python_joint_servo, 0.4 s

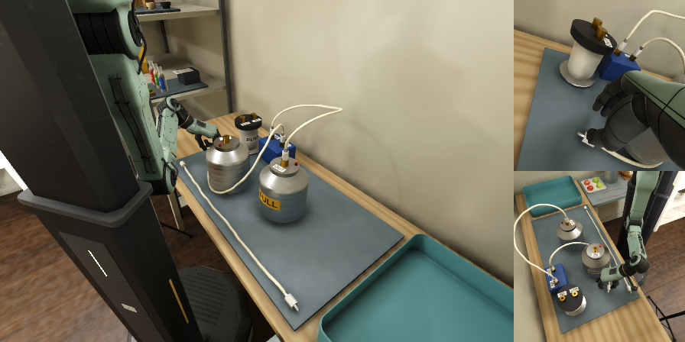R joints -23 -4 116 -41 -102 82, 486 24 95, 14 1 -99, 36 -93 4, 36, tips 20 28 148, 31 84 150, 8 84 150, -13 48 79. Torso joints 695. Base. Camera -400 -474 712, 76 24 -61, 29 -96 -2
arm.servo_j([-0.394, -0.074, 2.032, -0.708, -1.779, 1.426])
arm.gripper.move(0.036)
arm.move_thumb(0.020, 0.028, 0.148)
arm.move_index(0.031, 0.084, 0.150)
arm.move_middle(0.008, 0.084, 0.150)
arm.move_ring(-0.013, 0.048, 0.079)
torso.move(0.695)
base.move(0.000, 0.000, 0.000)

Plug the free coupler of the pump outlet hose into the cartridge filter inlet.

arm.servo_j([-0.397, -0.107, 2.002, -0.660, -1.768, 1.426])
arm.gripper.move(0.037)
arm.move_thumb(0.020, 0.029, 0.148)
arm.move_ring(-0.013, 0.049, 0.079)
